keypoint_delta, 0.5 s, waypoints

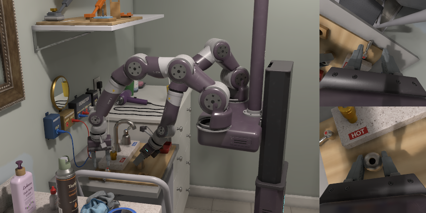R -106 736 1580, -57 77 28, 43 -1 90, 44. L -256 673 1424, 0 99 15, -99 2 -16, 46. Base. Camera 782, 0 29 96, 100 1 0

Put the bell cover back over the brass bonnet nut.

R488452499505501510497501492 L499501495517505480486491544 B500500500
